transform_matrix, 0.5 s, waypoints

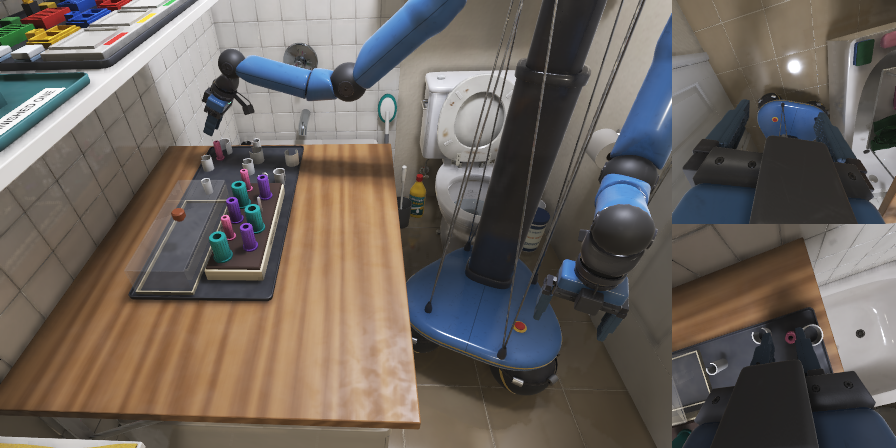R 271 -877 120, 14 -48 -87, -96 -28 0, 32. L 510 149 55, 0 0 -100, 0 -100 0, 94. Camera 1078 -10 683, -66 -37 -66, -46 89 -4
right matrix: 0.243 -0.959 0.142 0.271 -0.832 -0.282 -0.478 -0.877 0.499 -0.002 -0.867 0.120; gripper: 0.032
left matrix: 1.000 0.000 0.000 0.510 0.000 -1.000 0.000 0.149 0.000 0.000 -1.000 0.055; gripper: 0.094

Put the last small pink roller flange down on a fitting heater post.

right matrix: 0.236 -0.963 0.131 0.266 -0.832 -0.269 -0.485 -0.884 0.502 0.005 -0.865 0.113
left matrix: 1.000 0.001 0.000 0.510 0.001 -1.000 0.000 0.150 0.000 0.000 -1.000 0.055
